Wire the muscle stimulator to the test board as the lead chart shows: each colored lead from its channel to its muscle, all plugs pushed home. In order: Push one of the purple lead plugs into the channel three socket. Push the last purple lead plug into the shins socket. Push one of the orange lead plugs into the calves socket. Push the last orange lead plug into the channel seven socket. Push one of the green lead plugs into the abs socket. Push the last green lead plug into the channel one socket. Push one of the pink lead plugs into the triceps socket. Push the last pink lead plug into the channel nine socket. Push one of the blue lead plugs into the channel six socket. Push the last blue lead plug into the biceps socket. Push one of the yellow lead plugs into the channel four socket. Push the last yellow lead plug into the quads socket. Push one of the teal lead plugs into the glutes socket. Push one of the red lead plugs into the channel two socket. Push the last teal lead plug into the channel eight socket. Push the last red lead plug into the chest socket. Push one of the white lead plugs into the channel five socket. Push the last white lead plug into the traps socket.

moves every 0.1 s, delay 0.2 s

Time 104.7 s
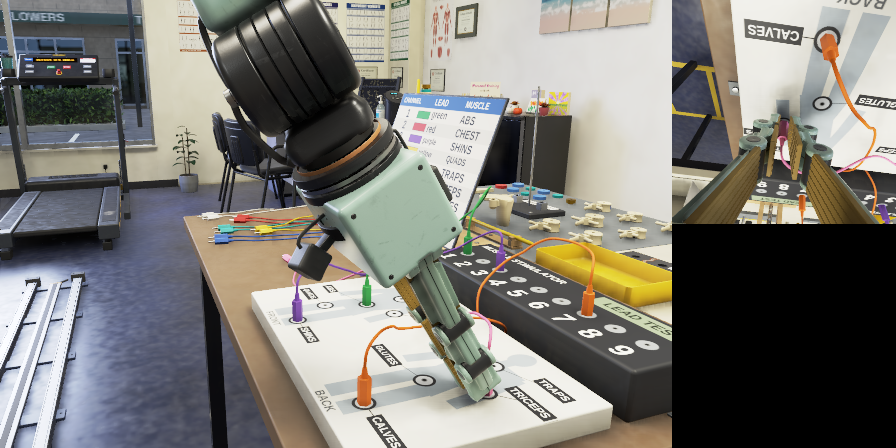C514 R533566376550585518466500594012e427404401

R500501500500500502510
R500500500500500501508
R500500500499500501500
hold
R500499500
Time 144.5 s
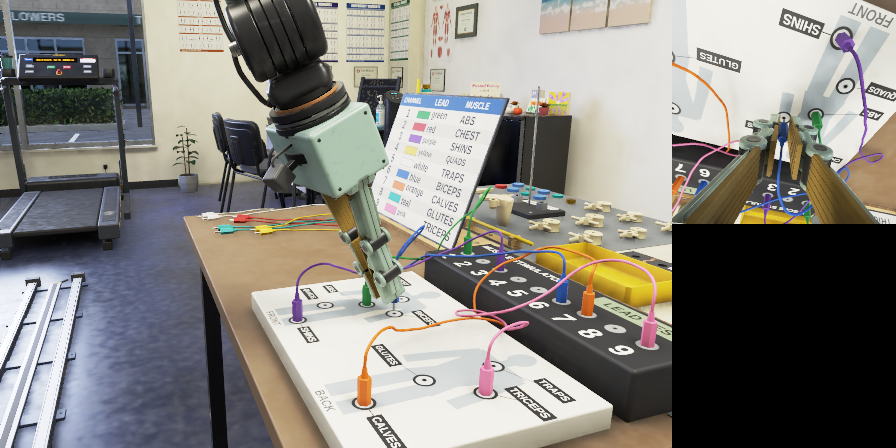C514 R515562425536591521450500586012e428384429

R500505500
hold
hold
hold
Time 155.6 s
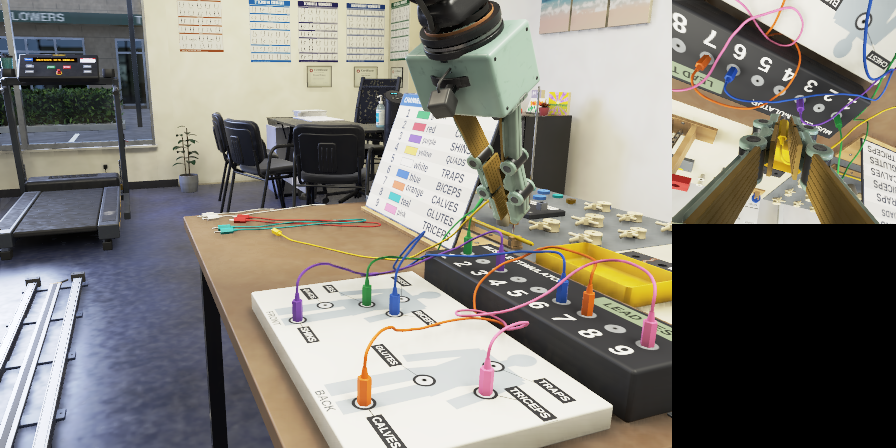C514 R559542435541584536435498576012e439398433

R499517501
R500508501
R500503501
hold
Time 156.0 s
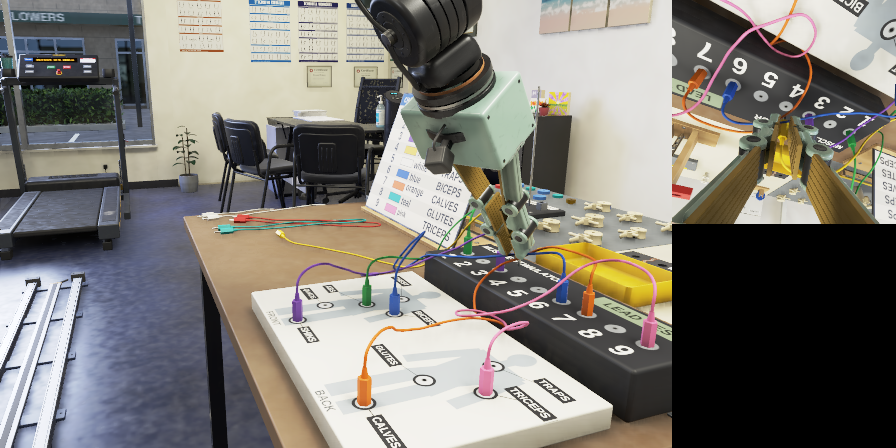C514 R560551435544582537436500577012e441402432

hold
R500503501
R500506501
R500508501
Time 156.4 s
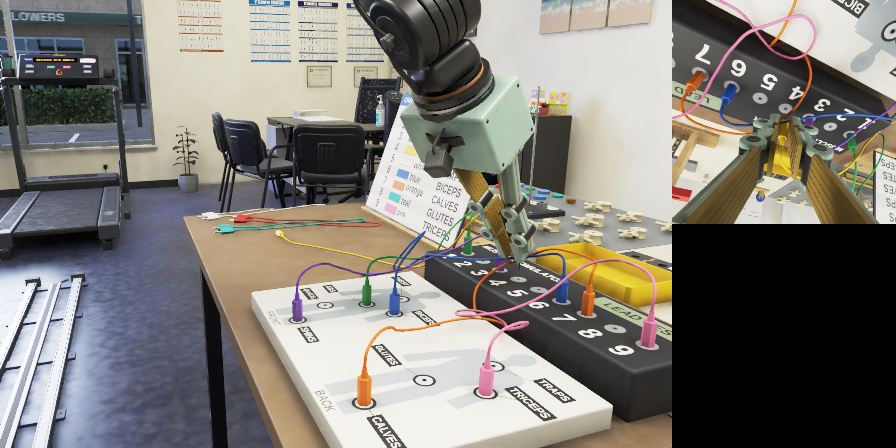C514 R560551435544582537436500577012e441402432

R500507500
R500506500
R500505500
R500505500
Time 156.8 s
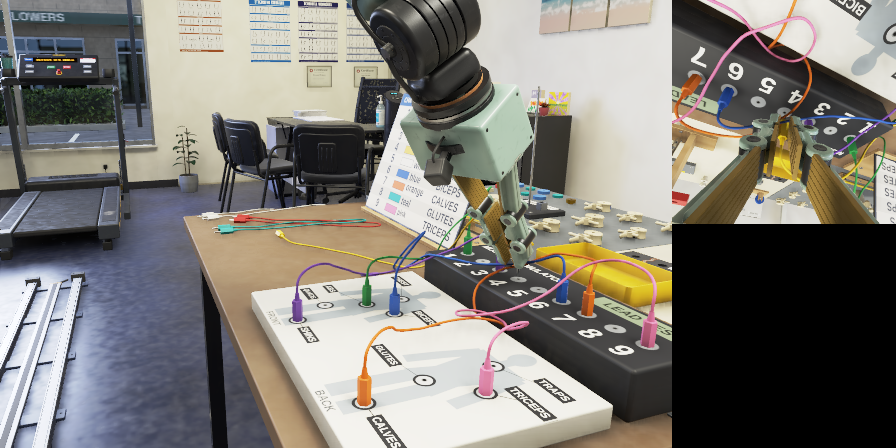C514 R560554435544582537436500576012e442404432

R500505500
hold
hold
hold
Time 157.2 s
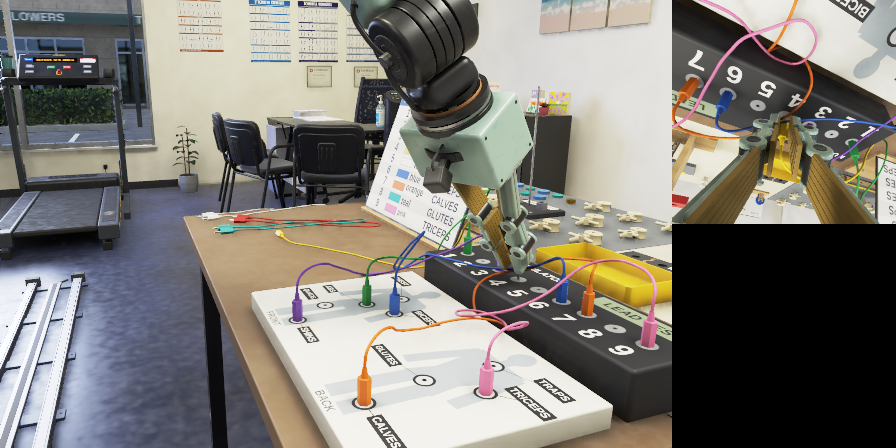C514 R560556435545582537436501577012e442405431

R499504500
R499507500
R499510500
R499511500
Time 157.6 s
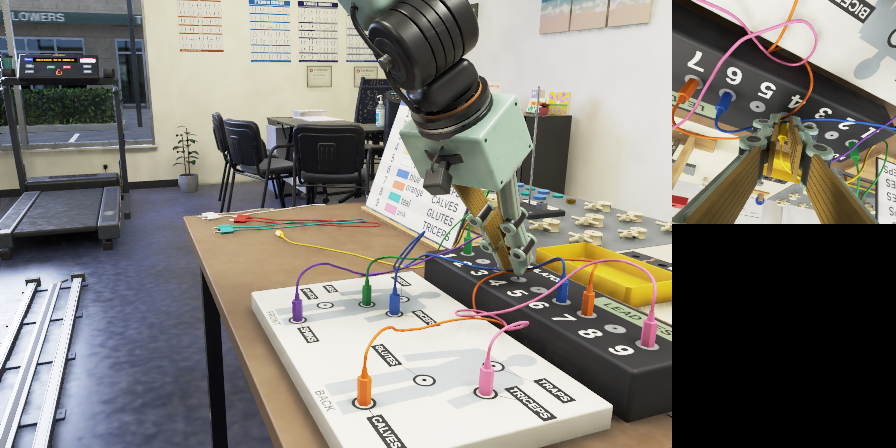C514 R560557435545582537436501577012e442405431

R499511500
R499511500
hold
R499507500
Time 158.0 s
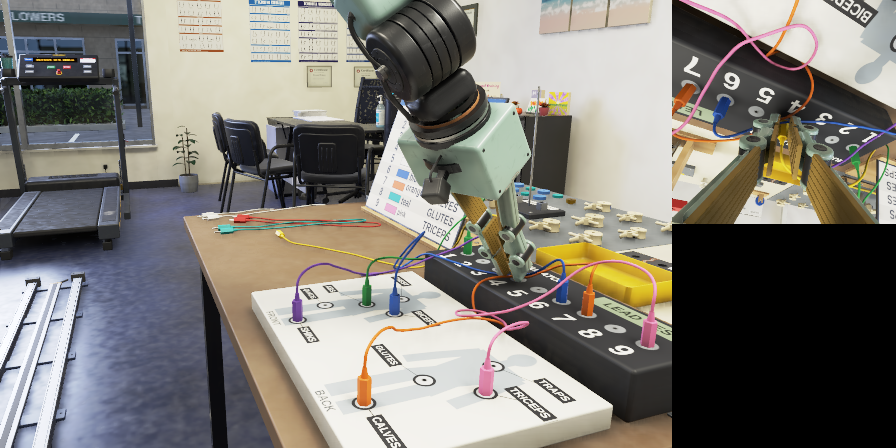C514 R560558435545581538436500577013e443407430

hold
hold
R499503500
R500499500
R500498500
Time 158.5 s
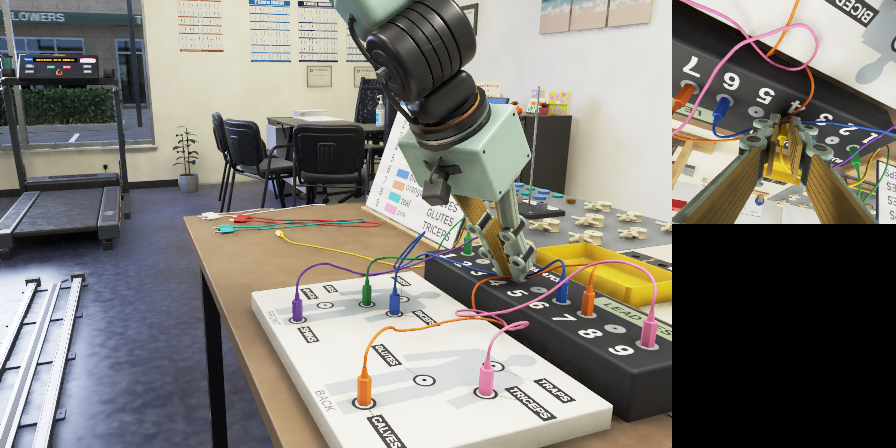C514 R560558435545581537436500577012e443407431

hold
hold
hold
R500498500500500501510
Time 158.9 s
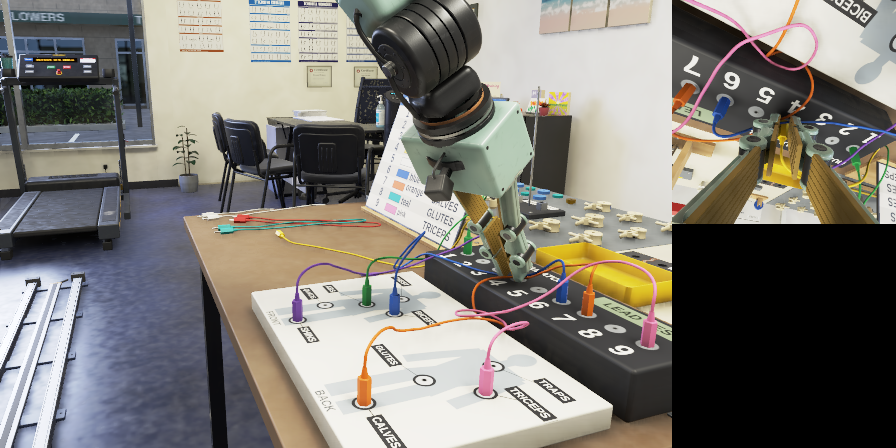C514 R560558435544582537436501577012e443406431

R500498500500499501508
hold
hold
R498498499
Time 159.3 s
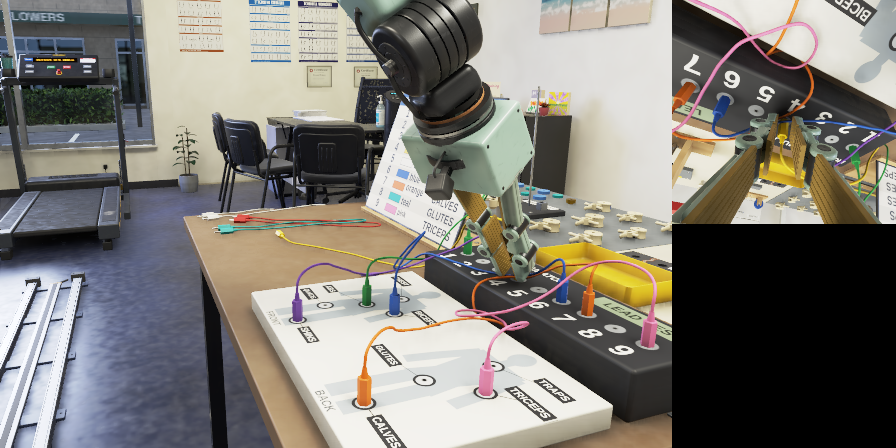C514 R560558435543582537435500576021e443406431

R495491496
R489480491
R484469486
R478463484
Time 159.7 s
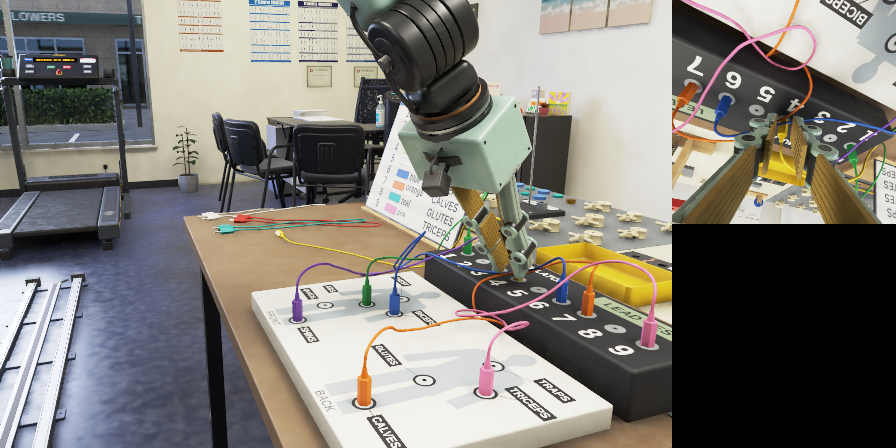C514 R558554433544582537435500576021e441403430

R476461487
R473467496500500502500
R471477510501501504500
R472488522502504507500
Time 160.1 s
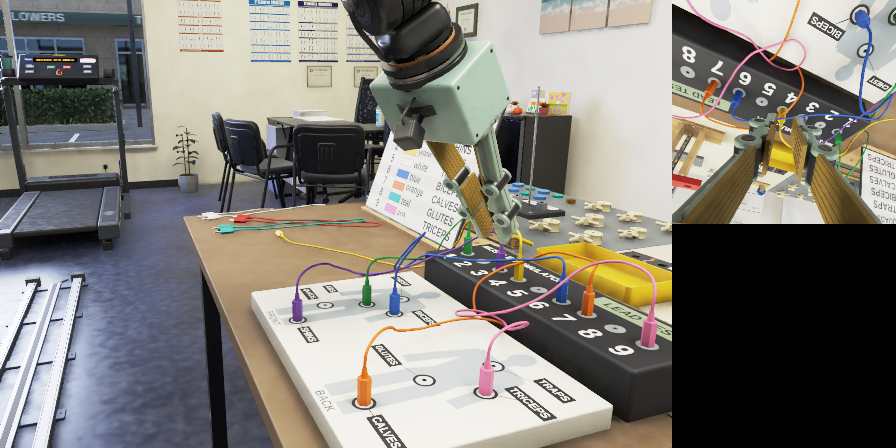C514 R548539428545582537436501577021e431388429

R474495529503507512500
R476499531503508515500
R478503533504509517500
R479505534504510518500
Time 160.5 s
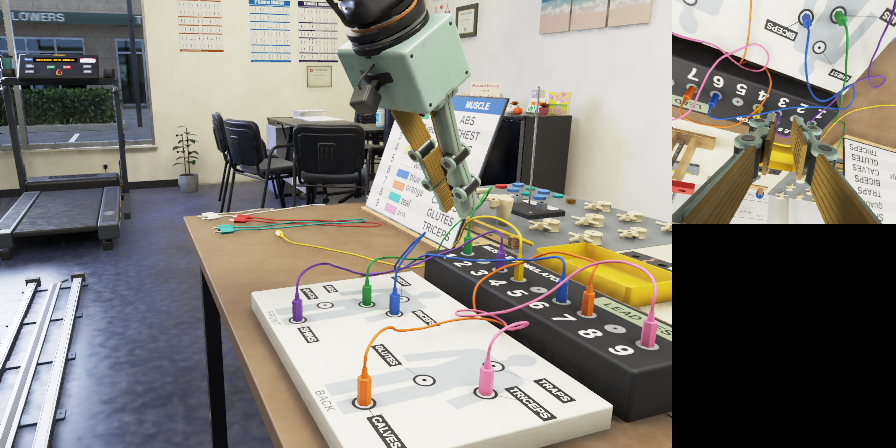C514 R537535438538585536444490582021e427379436

R480505534504510518500
R481506533504510518500
R480507533504510518500
R480508534504510517500
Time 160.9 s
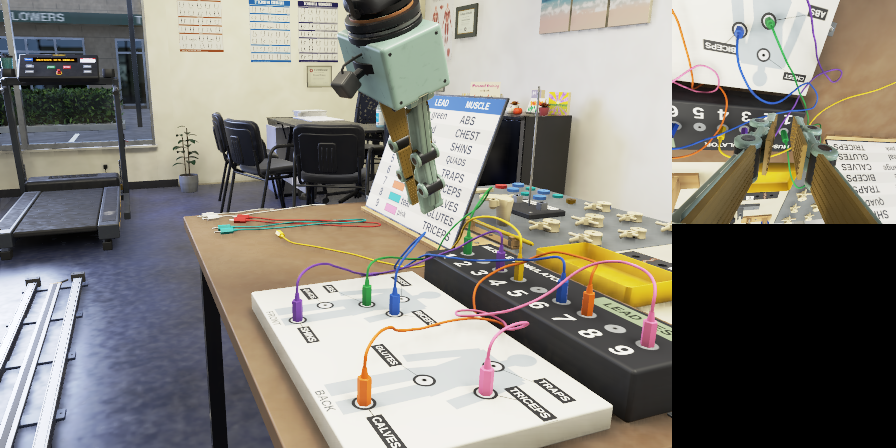C514 R529537452523590536462475589021e428378444

R480508534505510517500
R481507533505510517500
R481507532505510517500
R481507533505510517500
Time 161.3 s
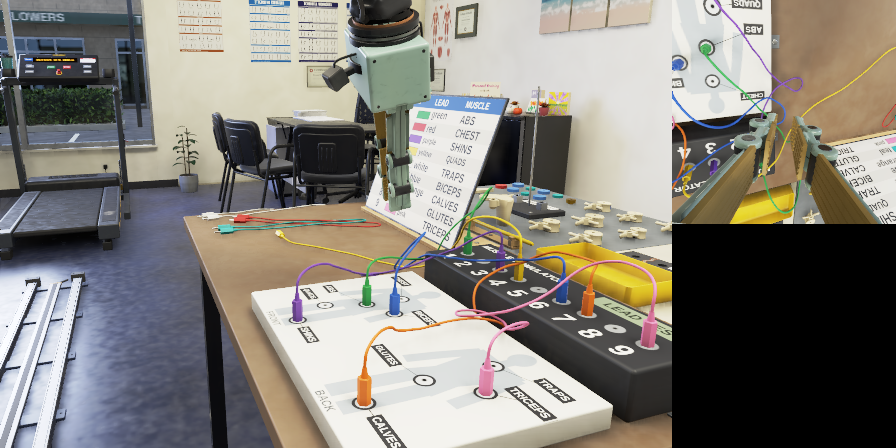C514 R521540465508592539483463591021e431380450

R480508533505510517500
R480509533505511517500
R480508533505511517500
R480507531505510517500
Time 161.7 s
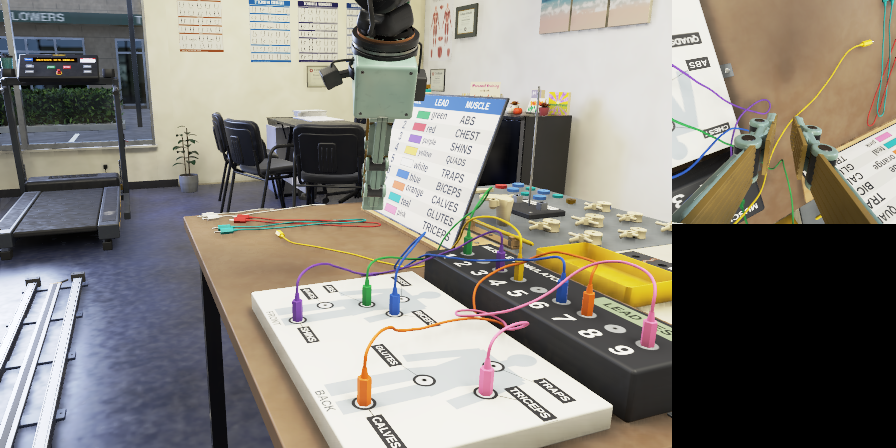C514 R513543479494590544507456590021e435384456

R480507532505510517500
R480508532505510516500
R481508532505511516500
R480508531505511516500
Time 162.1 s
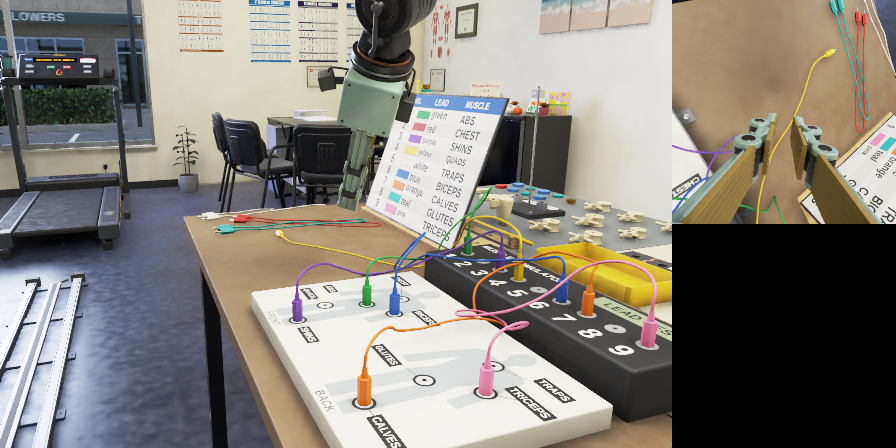C514 R504545492482584550530456585021e439389460

R480508532506511516500
R479508532506510516500
R480508531505511517500
R479509532505511517503
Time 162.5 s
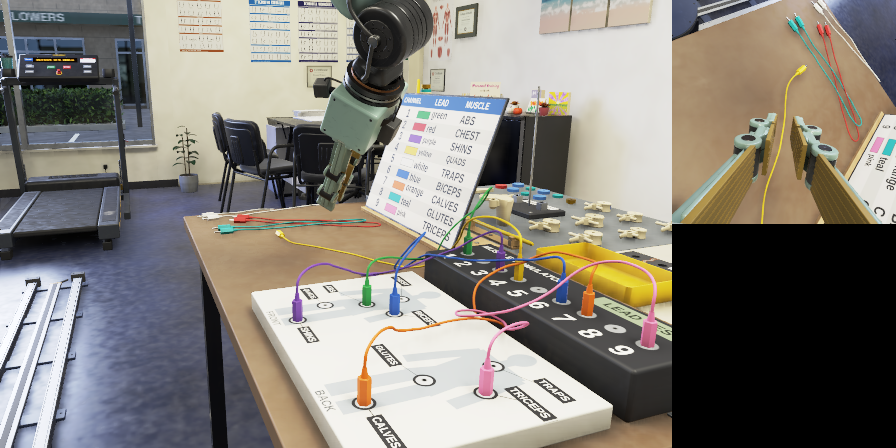C514 R496548505472576559552461576021e443394463

R479509531506511516500
R479509531506511516500
R479509531505511516500
R479510531505511516500
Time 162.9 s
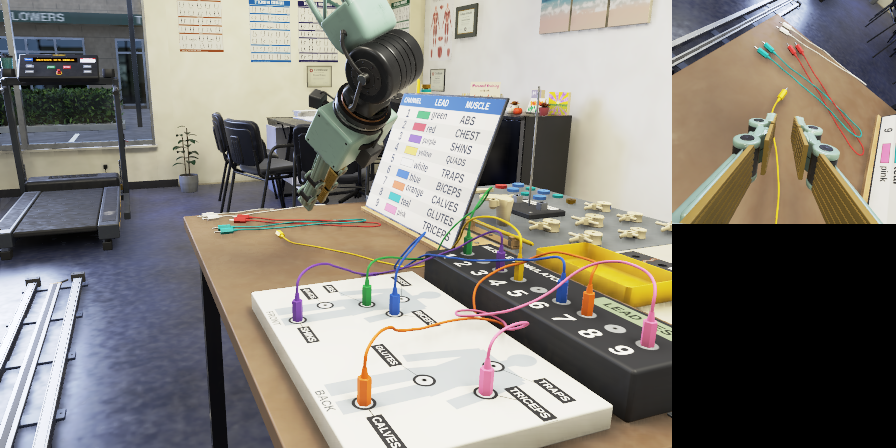C514 R487552518466565568572471564024e447401466

R479511531505511516500
R479513530506511516500
R479513531506511516500
R480515528505511515500
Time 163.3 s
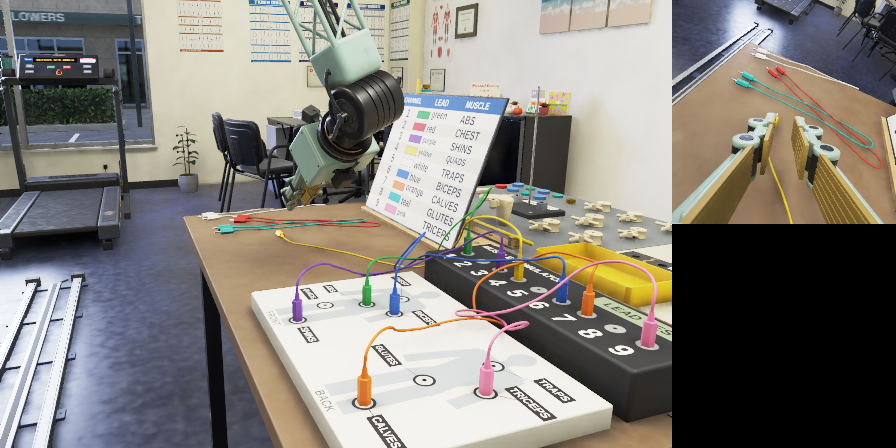C514 R480556529464555575584484552024e450406469

R483517523504509512500
R487517516503506508500
R493514510
R496509505
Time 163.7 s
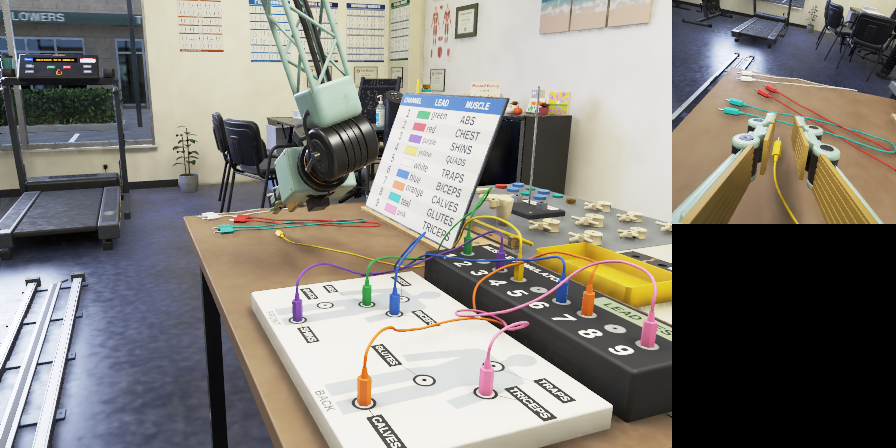C514 R472563540465543583592499539024e455417472

R499504502500501500500
hold
hold
R500506500500500500497
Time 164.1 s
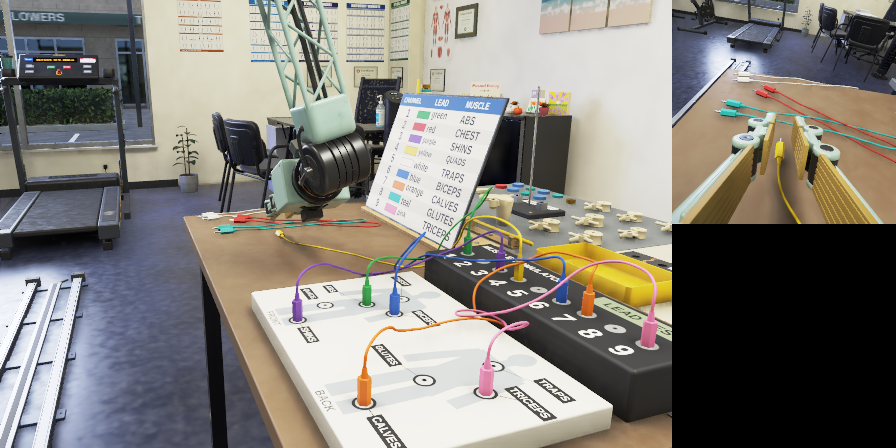C514 R471565542466542584593500537024e456420472

R500513500
R500520501
R500522501
R500519500
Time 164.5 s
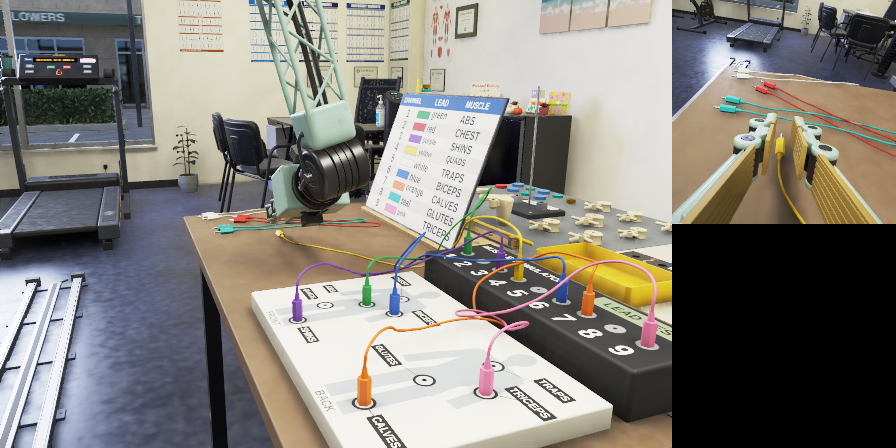C514 R471569542466542584593500538021e458424472

R500512500
R500506500
hold
hold
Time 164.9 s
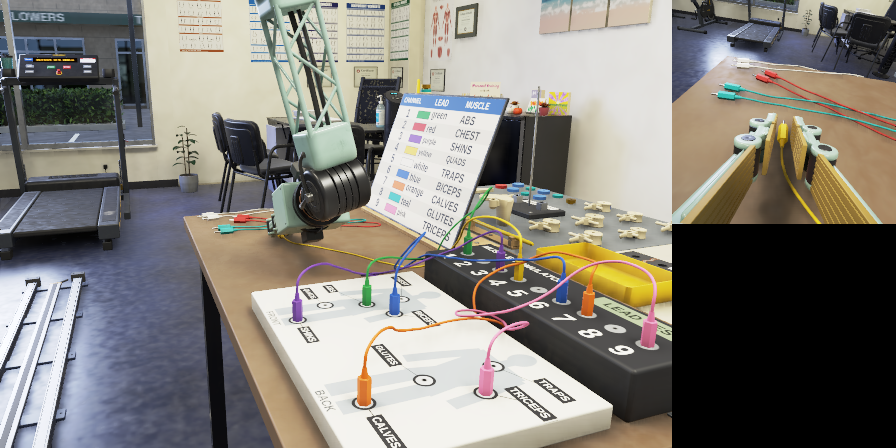C514 R471575542466541584593500538021e460429472

R500500500499500500490
R500500500499500500490
R500500500500500500490
R500500500500500500485
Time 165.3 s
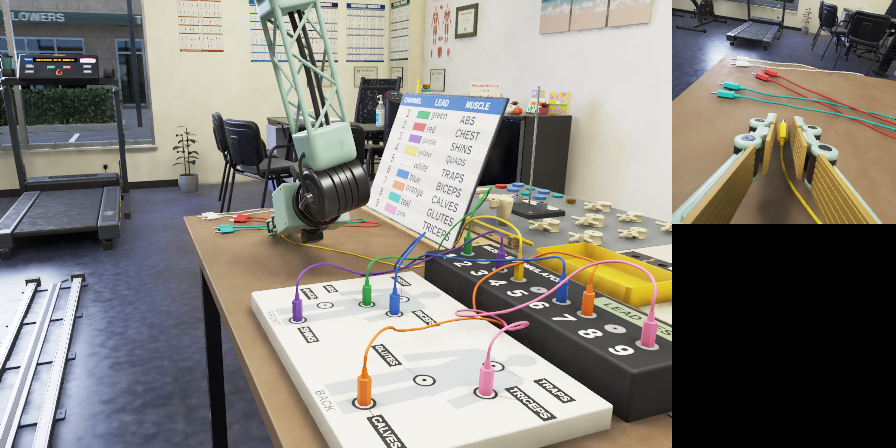C514 R471575542466542584593500538016e460429472

hold
hold
hold
hold
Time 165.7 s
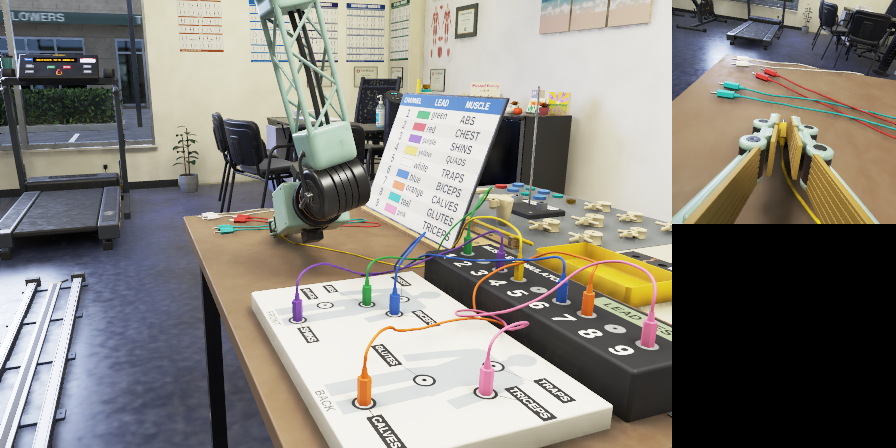C514 R471575542466542584593500538012e460429472

R500492498
R501484496
R502472492500499499500
R503466490500497498500
R504462487499494494500
R506463484497491490500
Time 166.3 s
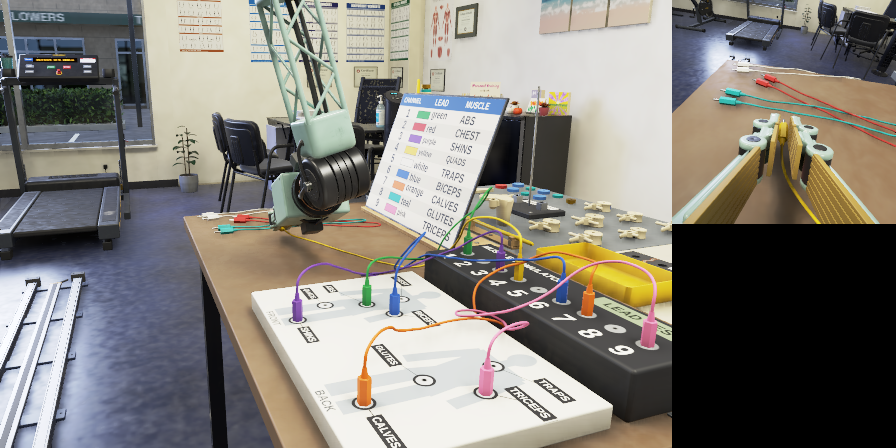C514 R471569540467543584593499537012e458423471

R507465480496488487500
R508468476496486486500
R509473473496486486500
R510477470496486486500
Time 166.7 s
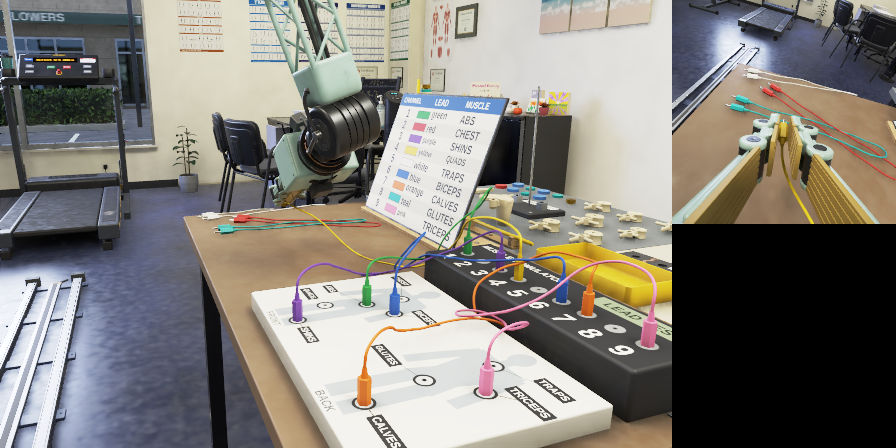C514 R474552532464552578586487549012e448402470

R510482468496486485500
R509486467496486485500
R509490466496486485500
R510493465495487485500
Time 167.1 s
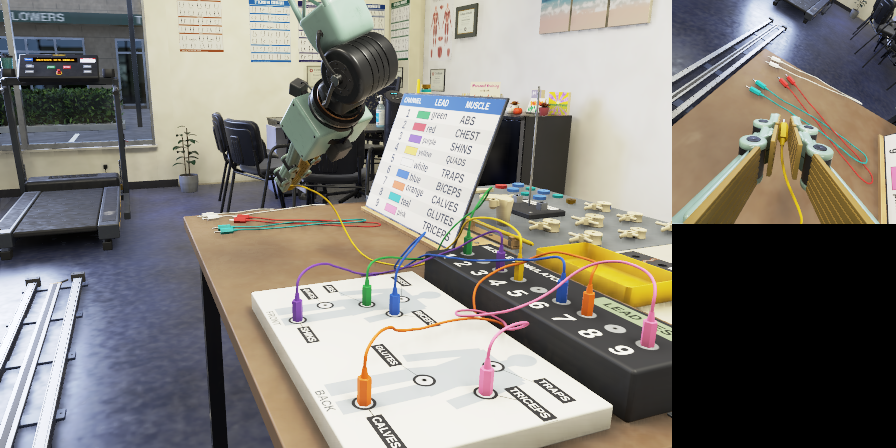C514 R478543520463563568571472565012e442392467

R509495464495487485500
R509496465495487484500
R508497465494487484500
R508498465494487484500
